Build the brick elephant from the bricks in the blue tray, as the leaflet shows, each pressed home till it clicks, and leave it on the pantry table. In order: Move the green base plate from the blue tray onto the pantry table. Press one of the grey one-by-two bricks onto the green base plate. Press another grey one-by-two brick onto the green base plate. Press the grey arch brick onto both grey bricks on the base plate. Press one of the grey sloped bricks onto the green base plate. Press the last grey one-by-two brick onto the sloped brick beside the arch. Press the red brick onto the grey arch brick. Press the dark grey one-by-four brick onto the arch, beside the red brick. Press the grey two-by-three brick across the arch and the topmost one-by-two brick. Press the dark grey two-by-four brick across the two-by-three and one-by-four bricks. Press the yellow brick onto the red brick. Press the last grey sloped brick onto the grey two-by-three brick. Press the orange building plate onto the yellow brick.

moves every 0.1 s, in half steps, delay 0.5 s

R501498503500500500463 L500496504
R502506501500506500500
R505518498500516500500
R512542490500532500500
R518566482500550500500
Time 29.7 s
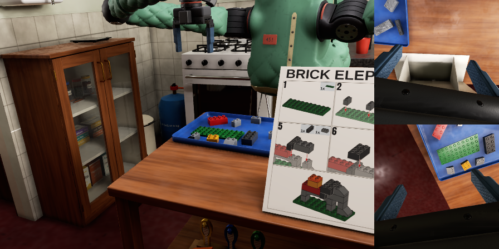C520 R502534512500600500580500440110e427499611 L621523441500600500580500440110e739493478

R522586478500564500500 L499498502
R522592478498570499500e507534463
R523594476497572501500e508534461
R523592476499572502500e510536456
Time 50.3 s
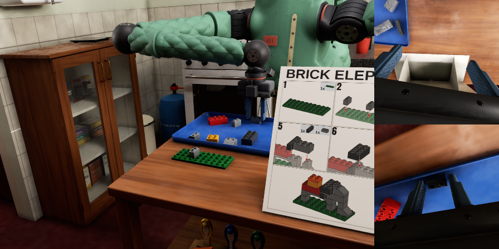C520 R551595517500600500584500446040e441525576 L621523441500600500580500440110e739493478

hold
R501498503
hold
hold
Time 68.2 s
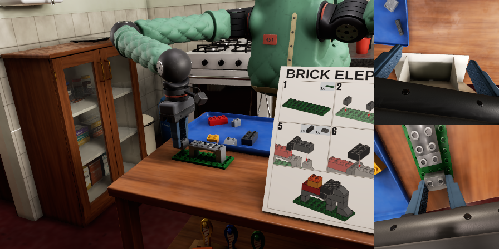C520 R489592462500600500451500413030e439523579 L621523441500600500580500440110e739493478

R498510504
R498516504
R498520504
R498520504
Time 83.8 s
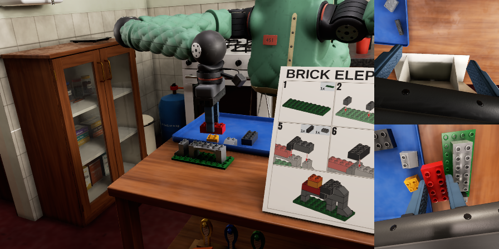C520 R511581460501600501460501408030e445518570 L621523441500600500580500440110e739494478

hold
R501498503
R502504501
R502510501
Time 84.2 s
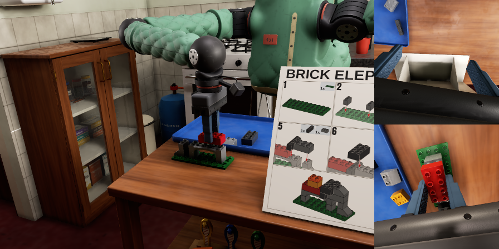C520 R510583450500600500451500413030e451520563 L621523441500600500580500440110e739493478

R499510502
R498504504
R498502504
R501504503
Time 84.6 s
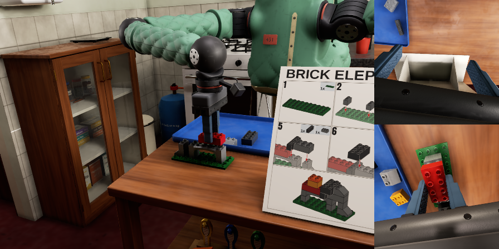C520 R510583450500600500451500413030e451520563 L621523441500600500580500440110e739493478

R501510503
R501518503
R501526503
R501530503
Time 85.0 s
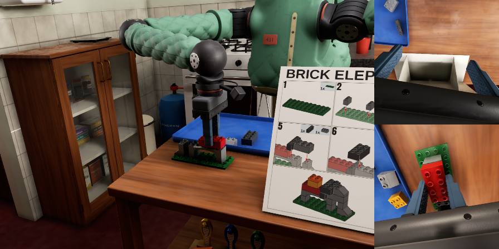C520 R510585450500600500451500413030e451521562 L621523441500600500580500440110e739493478

R501526503
hold
hold
R500512504
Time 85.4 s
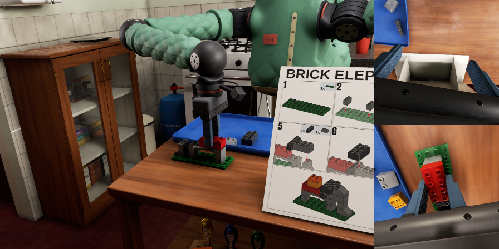C520 R510586450499600500451499413030e451521562 L621523441500600500580500440110e739493478

R500500504501500498510
R500498504501500498509
hold
hold
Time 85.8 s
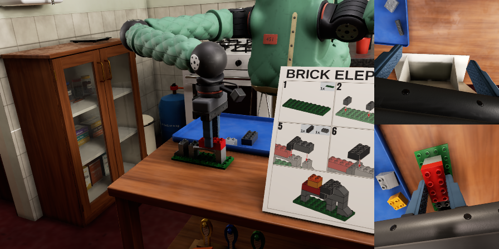C520 R510586450499600500451499413030e451522562 L621523441500600500580500440110e739493478

hold
R501494503
hold
hold
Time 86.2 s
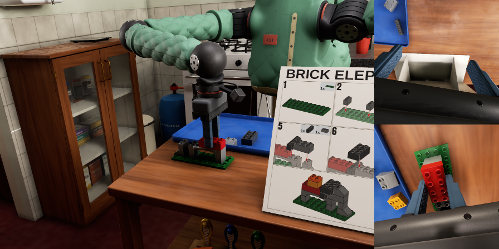C520 R510587450500600500451500413039e451522562 L621523441500600500580500440110e739493478

hold
hold
hold
R499474502
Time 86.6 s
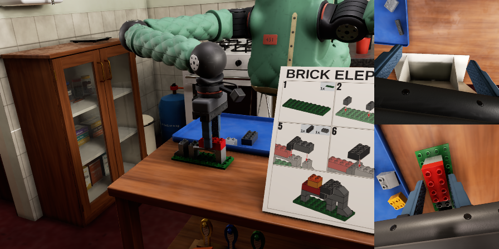C520 R510586450500600500451500413039e451522562 L621523441500600500580500440110e739493478

R504452504499500502527
R528446511499498502500
R555462520500494500500
R581480526501492498500
R594494531500490500500
R602504528500490500500
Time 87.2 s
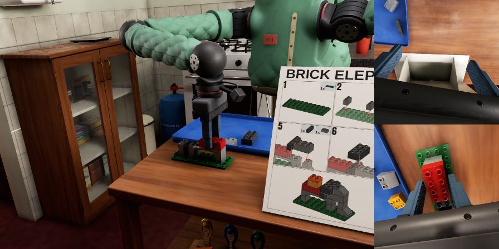C520 R510586450500600500451500413039e451521562 L621523441500600500580500440110e739493478

R602510524500490500500
R600516518500492500500
R600518514500492500500
R600518505501490498500
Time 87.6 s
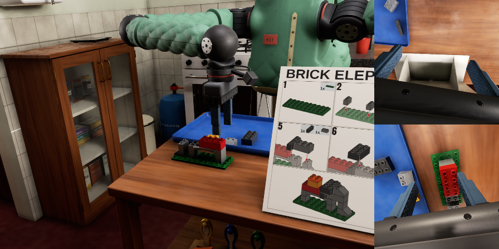C520 R520577453500600500454500411066e453517561 L621523441500600500580500440110e739493478

R598518499499490497500
R601518494498490499500e564516442
R598518491500492500500e569514442
R598520486500492500500e577516440
